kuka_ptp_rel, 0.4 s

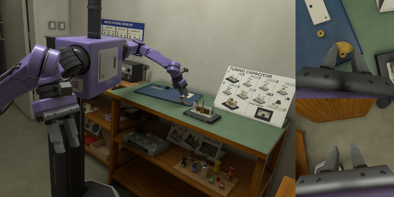R joints -49 47 -100 130 32 123 -29, 303 -551 200, 39 -14 -91, -33 -95 1, 31. L joints 70 96 93 124 25 83 62, 443 492 70, 36 40 -84, 74 -67 0, 37. Torso joints 755. Base. Camera 622 -971 511, -27 91 -32, 95 31 9

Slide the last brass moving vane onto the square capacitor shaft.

R: PTP_REL {A1 0.02, A2 0.09, A3 -0.07, A4 -0.05, A5 -0.02, A6 -0.02, A7 0.06}
L: PTP_REL {A1 -1.06, A2 -1.12, A3 -2.02, A4 -1.15, A5 -1.38, A6 -2.42, A7 2.73}
